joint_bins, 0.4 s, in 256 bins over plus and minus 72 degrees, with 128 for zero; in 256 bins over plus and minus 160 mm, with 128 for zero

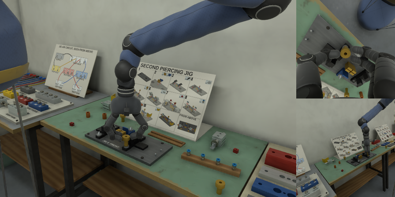R joints 71 59 -108 127 -67 -28 46, 461 -307 59, 0 0 -100, -33 95 0, 28, tips 0 -26 159, 15 25 160, -15 24 160. Torso joints 884. Base. Camera -317 -604 521, 91 25 -34, 27 -96 2

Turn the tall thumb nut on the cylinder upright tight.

132 127 124 128 130 129 58 48 128 128 128 128 128 128 128 128 128 128 128 128 128
